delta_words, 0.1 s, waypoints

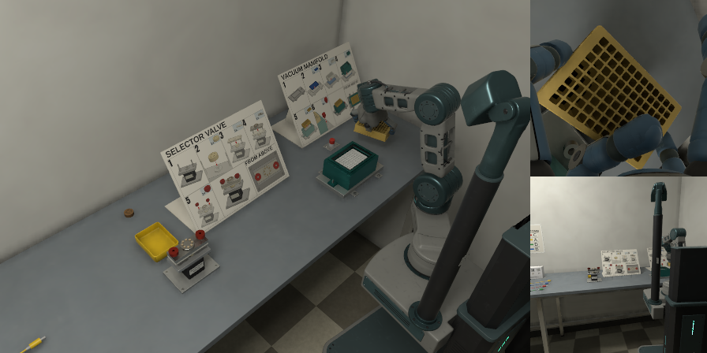R 419 1013 1413, 27 85 45, 85 1 -53, 120, tips 0 -69 158, 100 0 154, 0 70 157, 23 0 98. Base. Camera 1131, 0 67 74, 100 -1 0

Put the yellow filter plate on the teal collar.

R left 25 up 38 near 41 tipnear 1 ccw 19 close 14t500508501i499500500m500487501r500500500 B500500500
